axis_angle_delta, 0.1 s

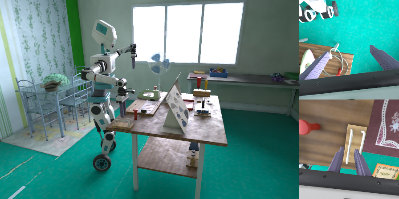R 302 -649 94, 0 0 -100, -30 -95 0, 32. L 334 361 310, 0 0 -100, 0 100 0, 128. Base. Camera 479 -2008 679, 2 95 -32, 100 -2 0

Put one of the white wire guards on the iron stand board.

right position: 0.0 0.0 -2.1; rotation: -0.29 -0.95 0.13 0.2
base: 0.0 0.0 0.0
